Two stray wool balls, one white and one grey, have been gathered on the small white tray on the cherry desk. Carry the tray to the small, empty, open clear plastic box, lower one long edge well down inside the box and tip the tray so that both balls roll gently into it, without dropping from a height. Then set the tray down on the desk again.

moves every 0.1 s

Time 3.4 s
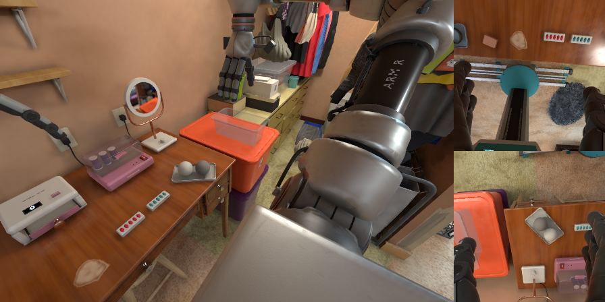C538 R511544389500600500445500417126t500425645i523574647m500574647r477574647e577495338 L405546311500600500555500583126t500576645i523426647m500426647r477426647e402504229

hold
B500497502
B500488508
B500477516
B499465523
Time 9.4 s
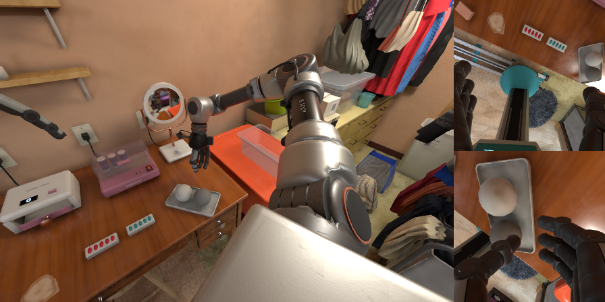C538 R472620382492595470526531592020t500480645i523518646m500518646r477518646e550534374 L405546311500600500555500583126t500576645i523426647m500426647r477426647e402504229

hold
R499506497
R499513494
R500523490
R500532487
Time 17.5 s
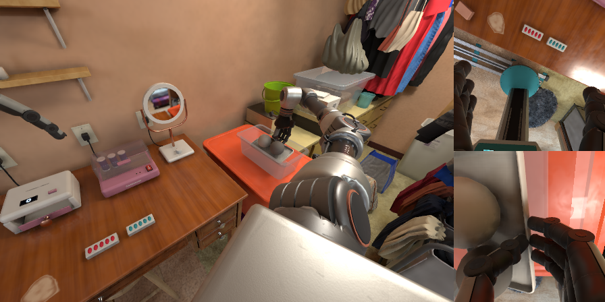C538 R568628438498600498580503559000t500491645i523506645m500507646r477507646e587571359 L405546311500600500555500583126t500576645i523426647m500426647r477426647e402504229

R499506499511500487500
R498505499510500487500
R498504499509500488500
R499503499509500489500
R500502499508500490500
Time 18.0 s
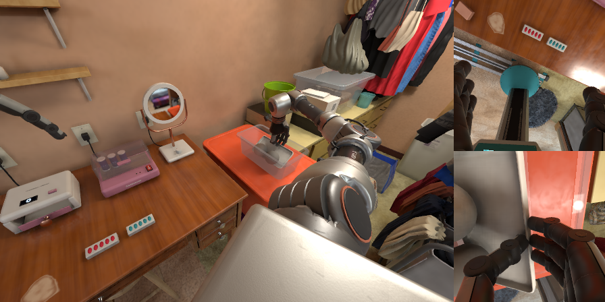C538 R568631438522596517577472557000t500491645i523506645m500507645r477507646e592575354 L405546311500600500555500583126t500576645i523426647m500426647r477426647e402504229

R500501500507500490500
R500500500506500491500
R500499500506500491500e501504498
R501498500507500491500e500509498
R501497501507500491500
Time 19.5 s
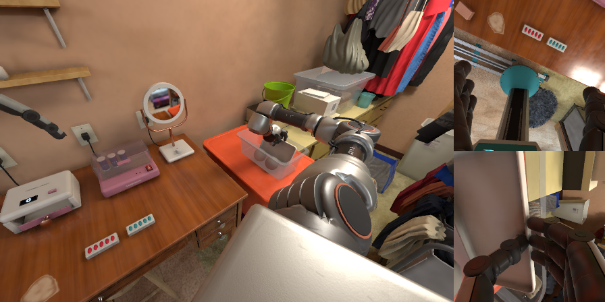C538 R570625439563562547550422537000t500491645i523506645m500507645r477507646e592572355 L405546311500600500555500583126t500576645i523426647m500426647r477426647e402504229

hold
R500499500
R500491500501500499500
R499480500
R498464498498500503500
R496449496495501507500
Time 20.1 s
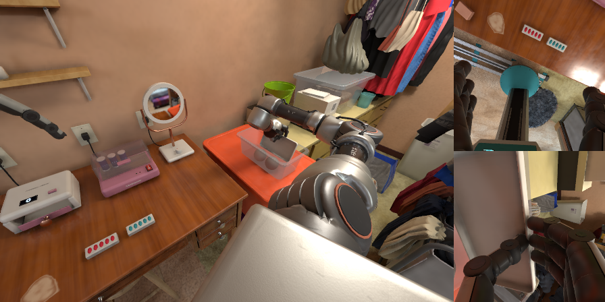C538 R569616439562563546551422538000t500491645i523506645m500507645r477507646e593572354 L405546311500600500555500583126t500576645i523426647m500426647r477426647e402504229

R493451494491500512500
R489461493487499517500t500523487i500489496
R482474489485498519500
R474484484484497519500
R465492478484494518500
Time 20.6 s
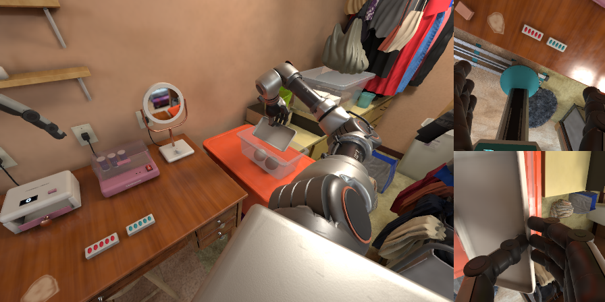C538 R561598433538588530569452554000t500491645i523507646m500507646r477507645e591572355 L405546311500600500555500583126t500576645i523426647m500426647r477426647e402504229

R457499472484492518500
R452504469485491516500
R449508469485490515500
R448511469485489514500
R448512469486489512500
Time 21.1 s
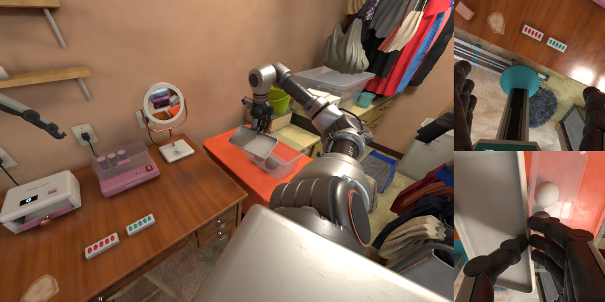C538 R534601417507599508566490575000t500491645i523507646m500507646r477507645e587571359 L405546311500600500555500583126t500576645i523426647m500426647r477426647e402504229

R448513468487490510500
R448515468488490509500
R448516468489490508500
R448517468491490507500
R448518468492490505500
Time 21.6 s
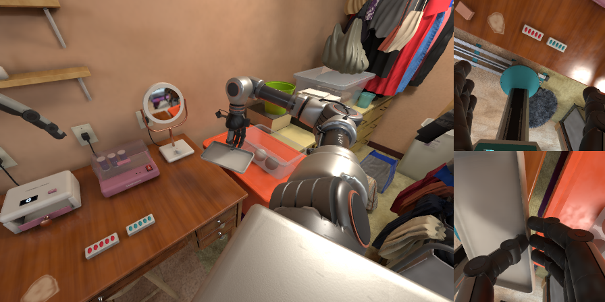C538 R505609399494599488549514586000t500491645i523507646m500507646r477507645e580562365 L405546311500600500555500583126t500576645i523426647m500426647r477426647e402504229

R449519468493490504500
R450521469494490503500
R452523470495491503500
R457526473496492503500
R464529477496493503500i500488494e459480510
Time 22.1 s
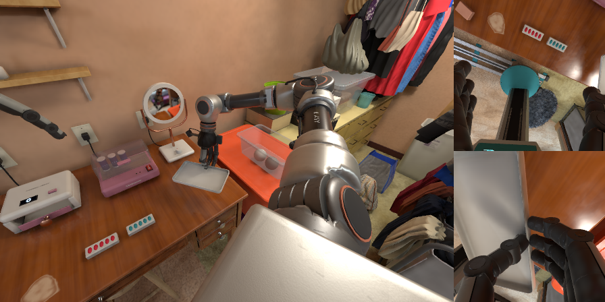C538 R479621383493597477532524592000t500491645i523507646m500507646r477507645e560545373 L405546311500600500555500583126t500576645i523426647m500426647r477426647e402504229

R474532483497495502500e463483507
R483533490498497502500e467489505
R491532495e476493503
R497530498e482497502
R500525500e484500502
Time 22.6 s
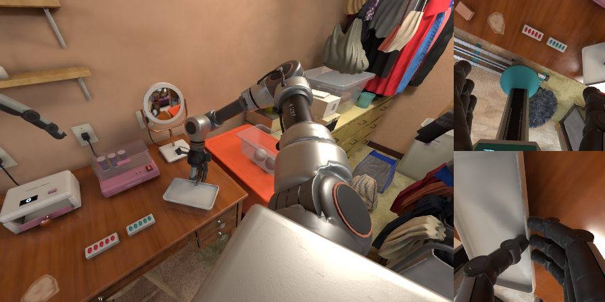C538 R470638377493596473526528593000t500491645i523506646m500507646r477507646e543539376 L405546311500600500555500583126t500576645i523426647m500426647r477426647e402504229

R501520500e488499501
R501513500e491501501
R501508500500500500500
hold
hold
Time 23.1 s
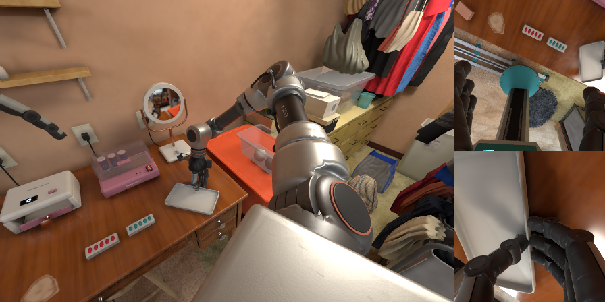C538 R470645377493596473526528592000t500491645i523506646m500507646r477507646e539539377 L405546311500600500555500583126t500576645i523426647m500426647r477426647e402504229

Rt500520490i500490496m500490496r500490496
Rt500509496i500496498m500496498r500496498
R500499500t500499500i500501500m500501500r500501500
R500498500t500499500i500501500r500501500
R500498500t500498500i500502500m500501500r500502500
R500497500i500502500m500502500r500502500
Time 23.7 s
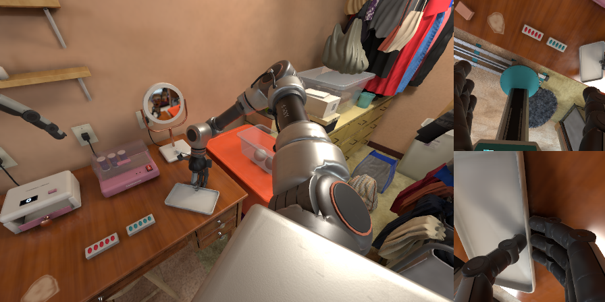C538 R470644377493596473526528592003t500488646i523509646m500509646r477509646e539539377 L405546311500600500555500583126t500576645i523426647m500426647r477426647e402504229

R500495500t500496499i500504500m500505500r500504500
R500491500t500490499i500510500m500510500r500510500
R500482501i500510500
R501472502
R502463505t500497500m500503500
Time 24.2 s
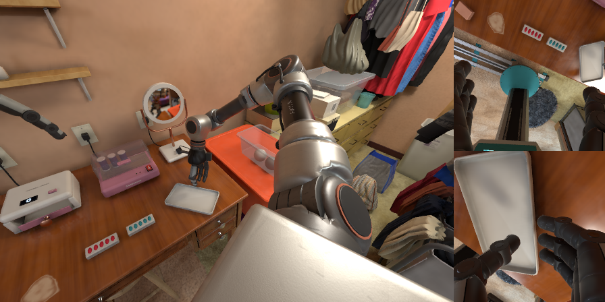C538 R470634378492596473526528592022t500479645i523519646m500518646r477519646e543536376 L405546311500600500555500583126t500576645i523426647m500426647r477426647e402504229

R502458508m500502501r500501501
R503459510r500501501
R503464510
R502473507
R501483505
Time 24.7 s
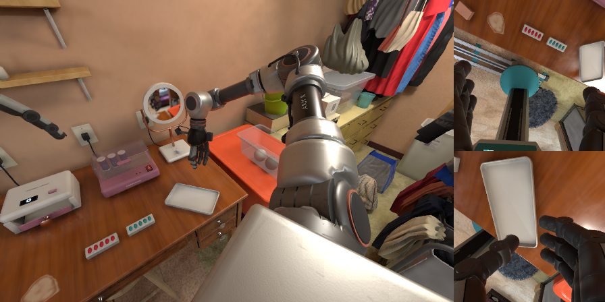C538 R471615383492596473526528592024t500479645i523520646m500520647r477520647e549530373 L405546311500600500555500583126t500576645i523426647m500426647r477426647e402504229

R500492503
hold
R500500500
hold
hold
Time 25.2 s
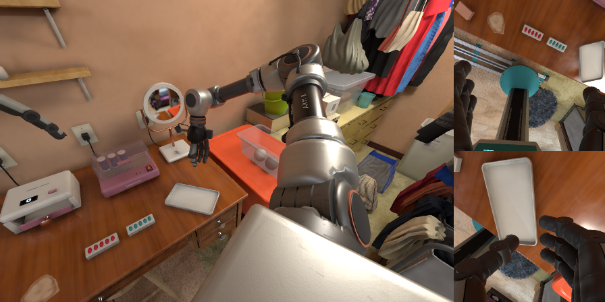C538 R471614383493596473526528592024t500479645i523520646m500520647r477520647e550529373 L405546311500600500555500583126t500576645i523426647m500426647r477426647e402504229

hold
hold
hold
hold
hold
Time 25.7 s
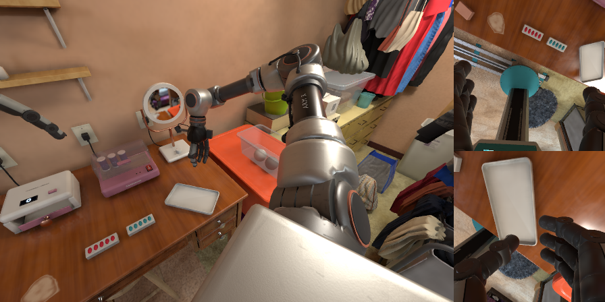C538 R471614383493596473526528592024t500479645i523520646m500520647r477520647e549529373 L405546311500600500555500583126t500576645i523426647m500426647r477426647e402504229

done
